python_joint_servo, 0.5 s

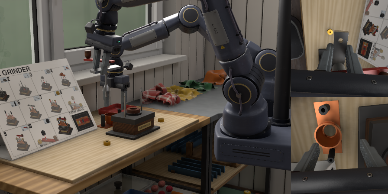R joints -19 65 4 54 -24 70 -49, 605 -6 95, 1 0 -100, -98 18 -1, 73. L joints 0 18 2 84 -21 68 -94, 515 273 283, 20 -3 -98, 97 -17 20, 21. Torso joints 506. Base. Camera -208 1578 520, 39 -90 -22, -92 -40 0
right.servo_j([-0.329, 1.130, 0.073, 0.951, -0.421, 1.215, -0.853])
right.gripper.move(0.073)
left.servo_j([-0.006, 0.309, 0.031, 1.469, -0.360, 1.187, -1.638])
left.gripper.move(0.021)
torso.move(0.506)
base.move(0.000, 0.000, 0.000)

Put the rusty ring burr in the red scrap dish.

right.servo_j([-0.474, 0.927, 0.087, 1.260, -0.405, 1.169, -0.663])
right.gripper.move(0.066)
left.servo_j([-0.005, 0.309, 0.032, 1.466, -0.356, 1.189, -1.640])
left.gripper.move(0.000)
